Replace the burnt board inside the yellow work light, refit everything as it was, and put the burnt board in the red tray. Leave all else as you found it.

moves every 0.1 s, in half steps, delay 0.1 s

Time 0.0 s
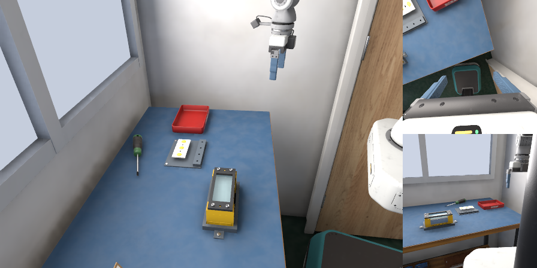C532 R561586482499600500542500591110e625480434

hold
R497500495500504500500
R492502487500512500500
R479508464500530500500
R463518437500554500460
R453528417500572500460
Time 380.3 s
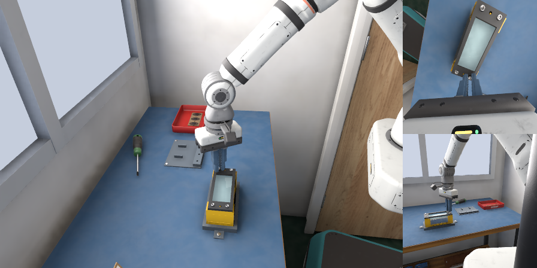C532 R508623402500600500401500488007e578505409

R500500500500628500500
R500500500502630500500
R500500500502630500500
R500500500502628500500
R500500500500628502500
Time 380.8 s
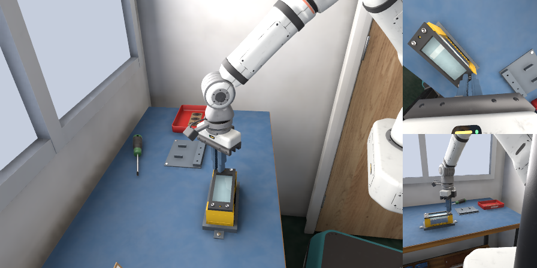C532 R508623402500600500446500584007e578506409

R500500500500630502500
R500500500502630500500
R500500500502630500500
R500500500500628500500
R500500500500628502500
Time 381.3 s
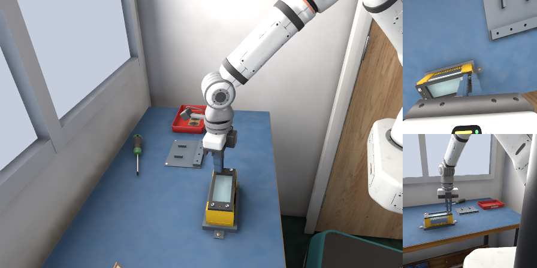C532 R508623402500600500553500585007e578505409

R500500500500628500500
R500500500502630500500
R500500500502630500500
R500500500502630500500
R500500500500628502500
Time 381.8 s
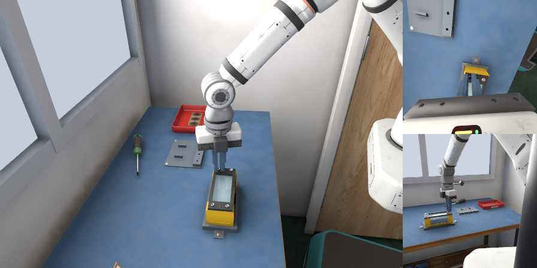C532 R508623402500600500599500489007e578506409

R500500500502628502500
R500500500502602500500
R500500500500556500500
hold
hold
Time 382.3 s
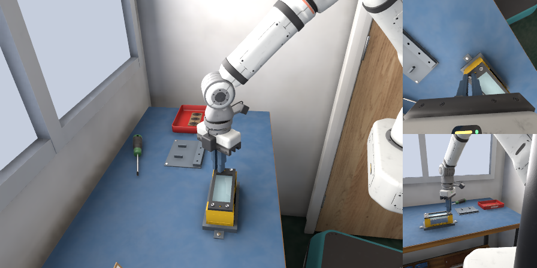C532 R508623402500600500570500428008e578505409

hold
R502500500500528500500
R502500500502556500500
R500500500502566500500
R500500500500554500510
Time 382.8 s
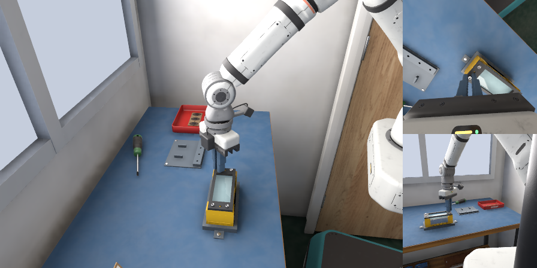C532 R508623402500600500546500411008e578505409

R500500500500532500507
hold
R500500500500502500500
hold
hold
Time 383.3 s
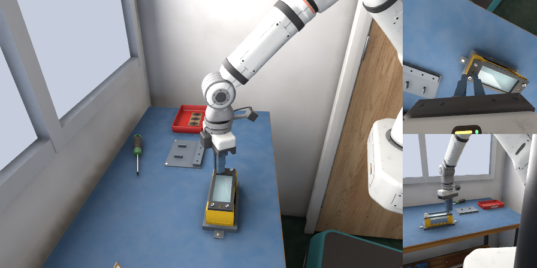C532 R508623402500600500533500406015e578505409

R504488499500494500500
R512472500500484500540
R532444503500452500540
R552422506500420500540
R570406507500394500540
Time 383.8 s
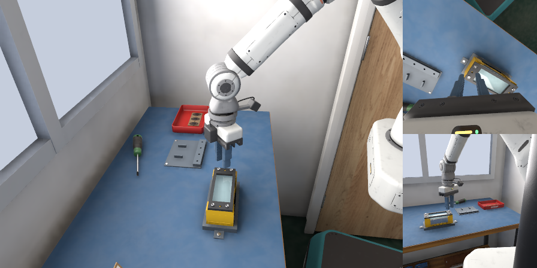C532 R513614402500600500560500420035e586498410

R578404506498384500540
R580412509498378498540
R580426509500378498540
R576452508500384498538
R568476505500396498500
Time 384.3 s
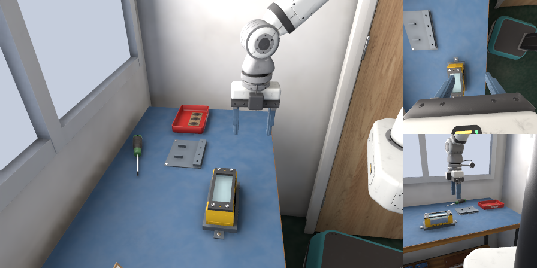C532 R533594404499600500600501510080e610484412

R548494506500426498500
R528500502500456498500
R512500502500482498500
hold
R500500500500500500500
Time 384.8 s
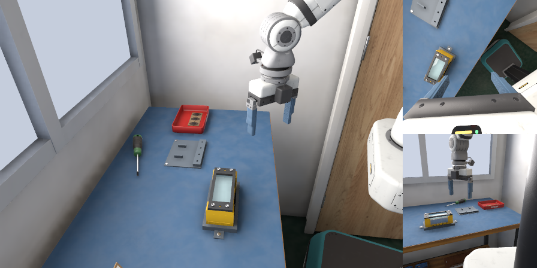C532 R540593405500600500589500546100e616482413

hold
R500500500
hold
hold
hold
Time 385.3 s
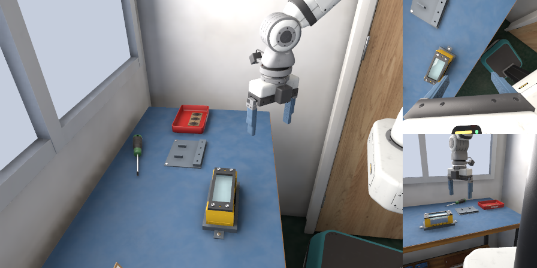C532 R540593405500600500589500546100e615482413

hold
hold
hold
hold
hold
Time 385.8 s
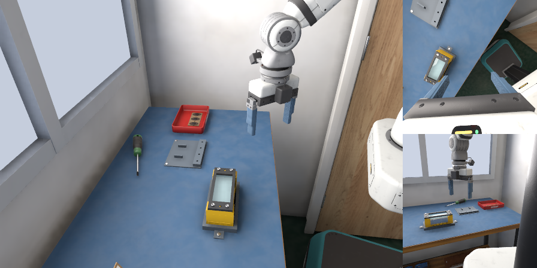C532 R540593405500600500589500545100e615482413

done
